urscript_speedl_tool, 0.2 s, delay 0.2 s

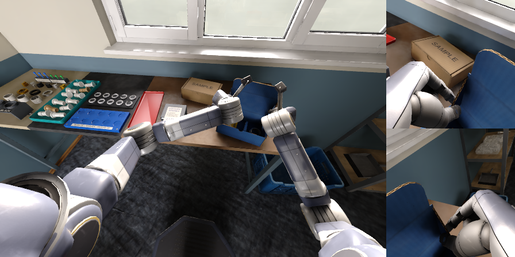R 340 413 437, -5 64 77, 100 -1 7, 0, tips 17 39 124, 16 56 126, 7 45 63, -10 43 56, -22 42 51. L 170 414 513, 58 64 50, 64 1 -77, 0, tips 16 -38 124, 16 -57 127, 7 -45 63, -10 -43 56, -22 -42 51. Base. Head 10 50. Camera 579, 0 77 64, 100 0 0

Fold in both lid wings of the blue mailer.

speedl(in_tool([-0.067, -0.023, 0.007, 0.06, -0.03, -0.03]), a=5) # right
rq_move(255) # right
set_thumb([0.000, 0.000, 0.000]) # right
set_index([0.000, 0.000, 0.000]) # right
set_middle([0.000, 0.000, 0.000]) # right
set_ring([0.000, 0.000, 0.000]) # right
set_little([0.000, 0.000, 0.000]) # right
speedl(in_tool([-0.068, 0.020, 0.005, -0.06, -0.02, 0.06]), a=5) # left
rq_move(255) # left
set_thumb([0.000, 0.000, 0.000]) # left
set_index([0.000, 0.000, 0.000]) # left
set_middle([0.000, 0.000, 0.000]) # left
set_ring([0.000, 0.000, 0.000]) # left
set_little([0.000, 0.000, 0.000]) # left
set_base([0.000, 0.000, 0.00])
set_head([0.00, 0.00])
